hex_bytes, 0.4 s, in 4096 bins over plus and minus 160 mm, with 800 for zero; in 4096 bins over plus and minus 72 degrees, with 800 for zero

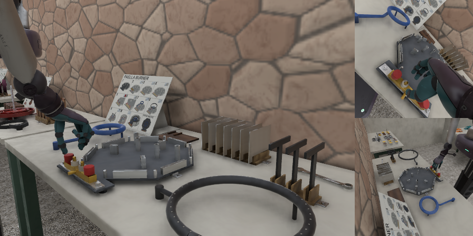R -326 268 830, 0 100 0, 54 0 84, 40, tips 15 19 125, 21 79 125, 4 68 125, -13 58 100, -19 34 62. Base. Camera 1189, 0 22 98, 100 2 0

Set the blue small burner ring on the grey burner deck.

84E9D772480080081E95B800800800800800800800800800802822849800800800800800800
